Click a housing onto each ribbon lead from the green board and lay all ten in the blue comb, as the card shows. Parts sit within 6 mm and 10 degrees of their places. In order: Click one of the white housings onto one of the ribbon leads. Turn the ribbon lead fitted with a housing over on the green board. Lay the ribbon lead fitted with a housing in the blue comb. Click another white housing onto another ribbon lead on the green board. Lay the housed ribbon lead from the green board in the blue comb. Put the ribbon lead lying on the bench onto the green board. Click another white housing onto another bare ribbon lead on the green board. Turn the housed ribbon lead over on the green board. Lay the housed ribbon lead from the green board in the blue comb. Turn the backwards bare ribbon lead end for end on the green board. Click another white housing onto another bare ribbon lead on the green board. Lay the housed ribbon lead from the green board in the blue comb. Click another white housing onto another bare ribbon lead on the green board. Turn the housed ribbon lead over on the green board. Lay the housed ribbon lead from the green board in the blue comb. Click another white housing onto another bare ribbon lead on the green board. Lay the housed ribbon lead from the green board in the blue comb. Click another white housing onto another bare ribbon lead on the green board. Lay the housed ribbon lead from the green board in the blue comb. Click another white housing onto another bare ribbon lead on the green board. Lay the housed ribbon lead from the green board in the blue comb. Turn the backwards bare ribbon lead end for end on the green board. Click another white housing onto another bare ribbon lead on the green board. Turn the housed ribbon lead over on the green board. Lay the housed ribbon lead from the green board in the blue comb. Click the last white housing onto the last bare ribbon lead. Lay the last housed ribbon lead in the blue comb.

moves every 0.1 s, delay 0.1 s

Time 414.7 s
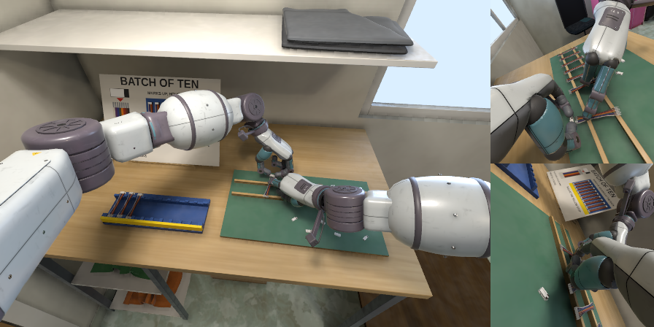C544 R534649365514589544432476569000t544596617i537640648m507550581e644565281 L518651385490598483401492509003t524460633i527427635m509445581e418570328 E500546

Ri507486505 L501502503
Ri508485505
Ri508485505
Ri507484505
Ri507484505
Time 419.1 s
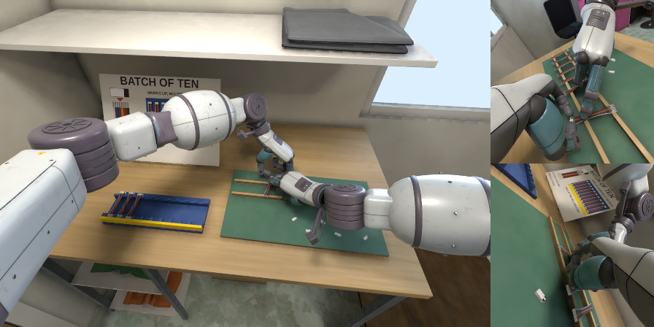C544 R534648365513589544432475569000t544596617i540636650m507550581e644564281 L518651383489598484402492519003t524460633i527427636m509445582e420570328 E500546

Ri504483505
Lt500497499i500503499
Ri504484504 Lt500499500i500501500
Lt500501500i500499500m500500501
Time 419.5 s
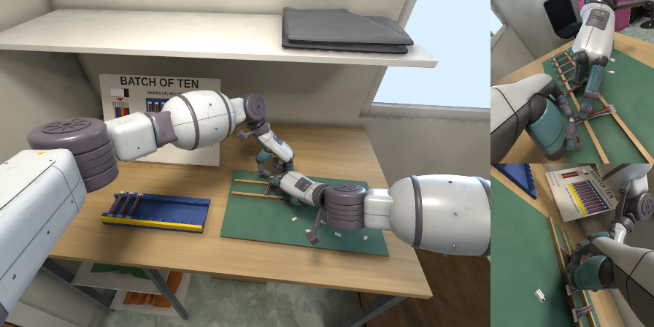C544 R534648365513589544432475569000t544596617i540636650m507550581e644564281 L519651383489598484402492519003t524460633i527427636m509445581e420570328 E500546

hold
Lt500502500i500498500
Lt500503500i499495500m500501504
Lt500503500i499494500m500500507
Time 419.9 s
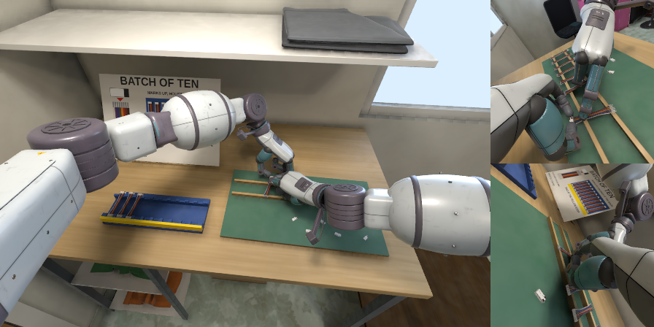C544 R534648365513589544432475569000t544596617i540636650m507550581e644564281 L519651383489598484402492519005t524461633i527426636m509445582e420570328 E500546

Lt500501500m500500508
Lm500500506
Lm500500504
hold
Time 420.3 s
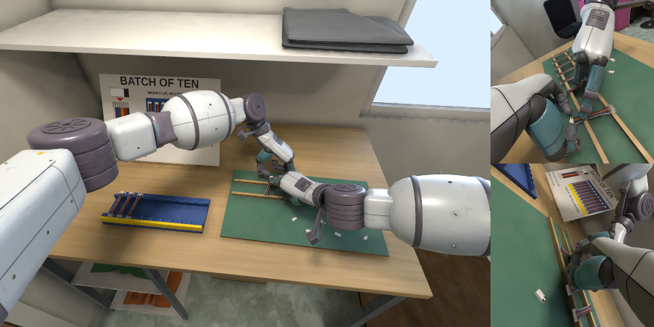C544 R534648365513589544432475569000t544596617i540636650m507550581e644564281 L519651383489598484402492519009t524463633i526420636m509446591e420570328 E500546

hold
L500502502
L500502506500497496500
L501502509500493492500
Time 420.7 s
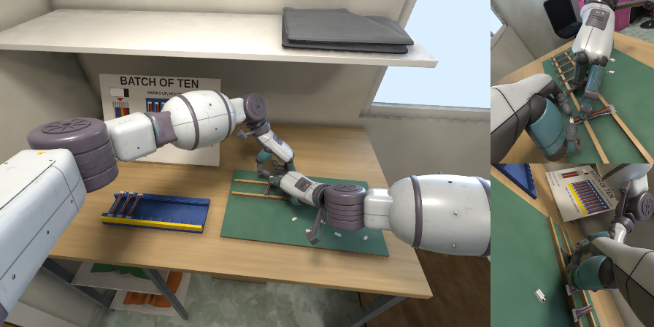C544 R534648365513589544432475569000t544596617i540636650m507550581e644564281 L519651383489598484402492518009t524463633i526420636m509446592e419571328 E500546

Ri504483505 L500503511501491490500
L501503511502492490500e486510493
L501503508501495493500
hold
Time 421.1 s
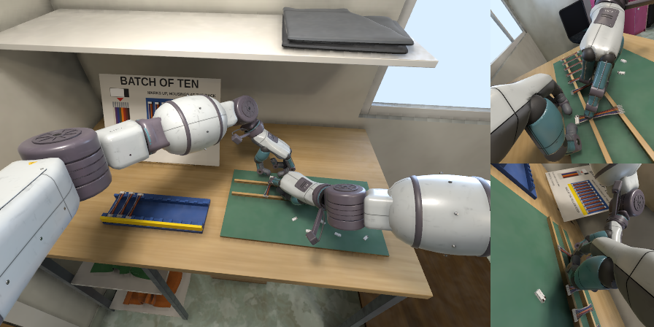C544 R534648366513589544432475569000t544596617i540636650m507550581e644564281 L520652387503599485400505507009t524463633i526420636m509446592e414575325 E500546

Ri504483504
hold
Lt500499500i500502500
L500503501t500495500i501505500
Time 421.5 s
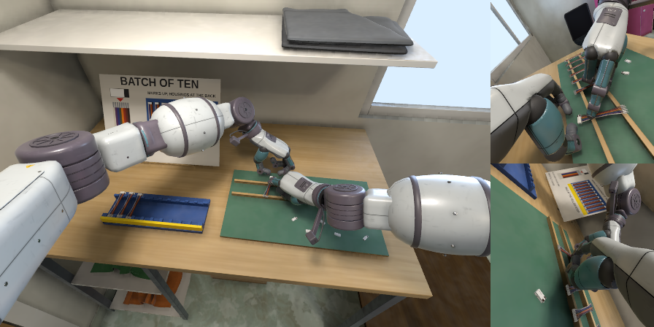C544 R534648366513589544432475569000t544596617i540636649m507550581e644564281 L520652387505599485400506507009t524463633i526421636m509446592e414575325 E500546

R502516500 L500504501i501505500
L501505501i501505500
R503517500i504483505 L501505502t500498500i500505500
L501505502t500498500i500505500
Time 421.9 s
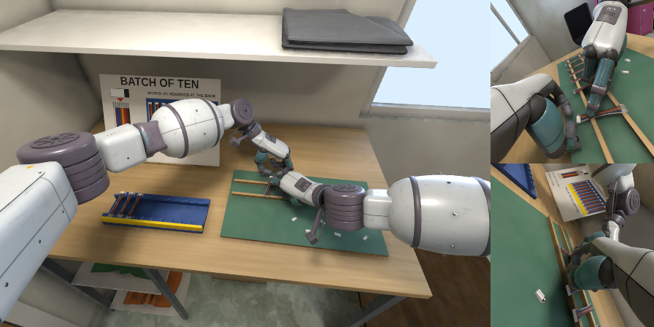C544 R534649366513589545432475569000t544596617i540636649m507550581e644565281 L520653387505599486400506507001t524458633i527427636m509446592e414576325 E500546

R502517500 L500504502t500497500i501505500
R502518501 L499504501t500496500i501505500
Lt500496500i501505500
Lt500496500
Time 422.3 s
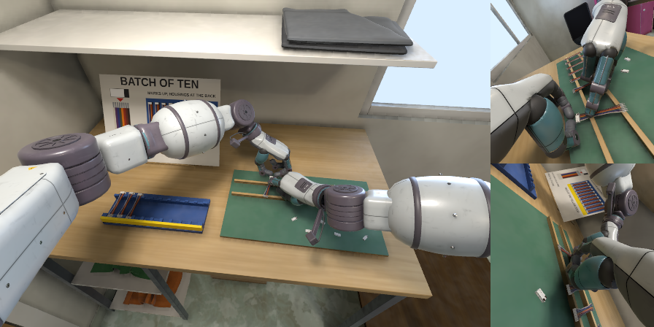C544 R534649366512588545432474569000t544596617i540637649m507550581e644565281 L520654387505599486400506507000t524454633i528434636m509446592e414577325 E500546

Lt500496500
L500502502500500500500t500496500
Ri504481506 Lt500499499i500502499
Lt500499498i500503498m500500498
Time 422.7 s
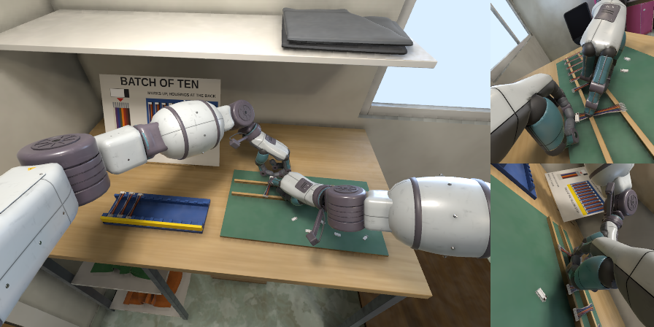C544 R534649366512588545432474569000t544596617i540637649m507550581e644565281 L520654387505599486400506507000t524451634i528434636m509446592e414577325 E500546

Lm500500496
L499501502
L498501501m500500496
R502518502 L498502499
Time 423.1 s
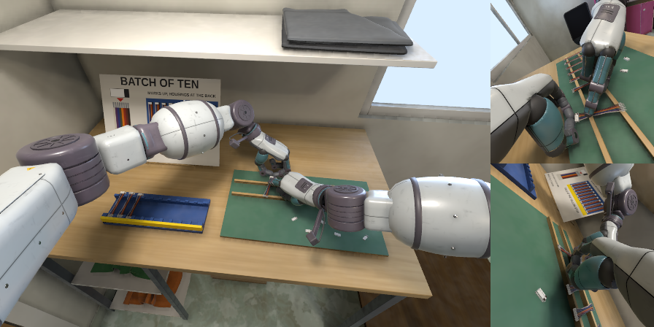C544 R534649366512588545432474569000t544596617i540637650m507550581e644565281 L519653387505599486400506507000t524452633i528436635m509446588e413577325 E500546

R502518503i504481505 L498503497t501497499
R503518504 L498503497t501495498i501504497m500500497
L499503497t502494498i501505497m500500496
Li501506497
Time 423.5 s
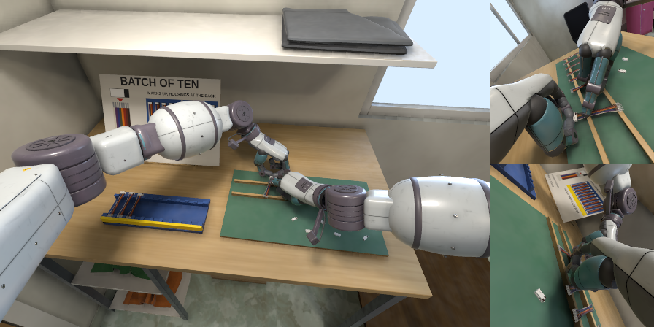C544 R534649366511588545432474568000t544596617i541636650m507550581e645565281 L519653386505599486400506506000t523451632i528435635m509445584e412577324 E500546

R503518503 Lt502494498m500500496
Ri503482505
Lm500499497
R503518503
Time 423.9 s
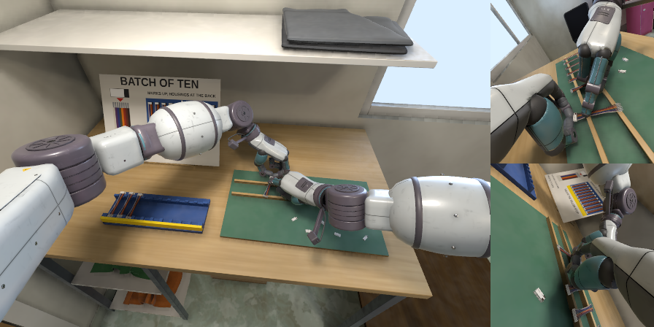C544 R534649366511588545431474568000t544596617i541635650m507550581e645565281 L519653386505599486400506506000t522450632i528435635m509445580e412577324 E500546

Ri503483505 L500504496
R503518504 L500505496
Lm500500499
hold
Ri502484504
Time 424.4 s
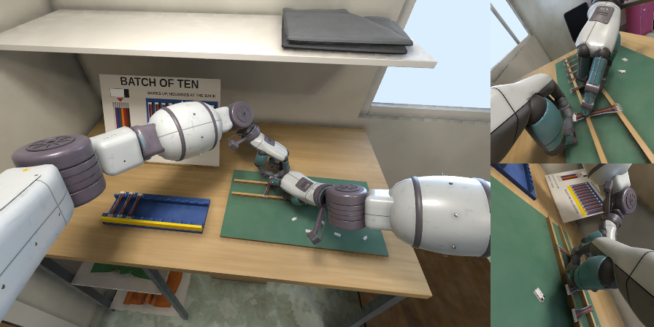C544 R534649366511588545431474568000t544596617i541635650m507550581e645565281 L519654385505599486400506506000t522450632i528435635m509444579e412577324 E500546

hold
R503518502 L500503499t503497498i501505497m500500501
R502518499e489495518 L501502502t503503499i500498498m500501506
R502518498i502484505 L502501505t502510502i499489500m499499509
L503499506t501513503i498486501m499501512
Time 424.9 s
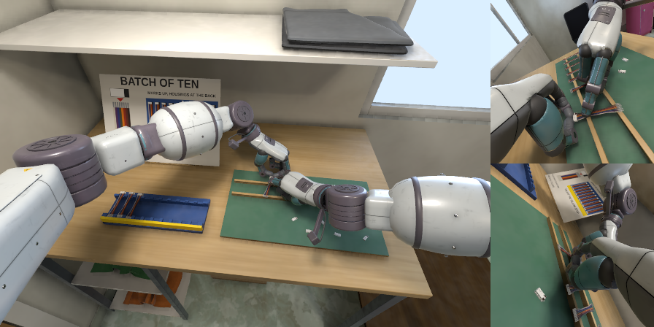C544 R534649366511588545432474568000t544596617i539637649m507550581e645564281 L519653386505599485400506507000t523453632i528432634m509445584e413577324 E500546

L503498506497504501500t501512502m500502507
L502501503490513503500t500506500i499495500m500501505
L502504500484520504500t500501499
L501503497487516503500
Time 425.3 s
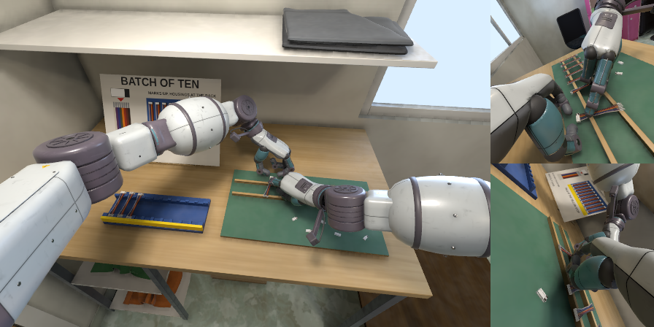C544 R534649366512588545432474569000t544596617i539637649m507550581e645564282 L520653386500597474402505521010t524464634i526421635m508446592e427577328 E500546

Ri504481505 L500502494e516496503
Ri504481506 L496502494
Ri504480506 L496501495
L498502498
